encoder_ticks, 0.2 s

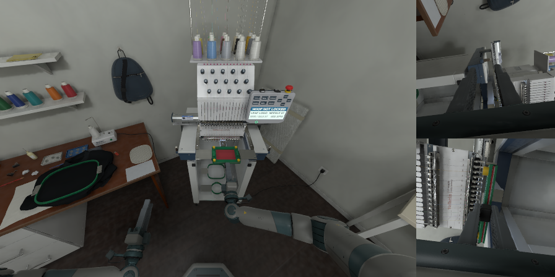R joints 28 27 -83 94 -63 -73 18, 633 -113 181, 100 0 0, 0 0 -100, 19. L joints 10 52 -89 110 -81 -84 32, 422 289 164, 100 0 0, 0 1 100, 35. Torso joints 938. Base. Head 0 43. Camera 137 1 869, 73 0 -68, 0 -100 0
2370,2360,1100,3117,1334,1216,2254,19,2161,2638,1035,3297,1125,1093,2410,35,938,0,0,2048,2047,2537

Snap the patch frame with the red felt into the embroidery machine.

2375,2356,1102,3105,1332,1221,2259,0,2161,2638,1035,3297,1124,1092,2410,35,939,0,0,2048,2048,2537
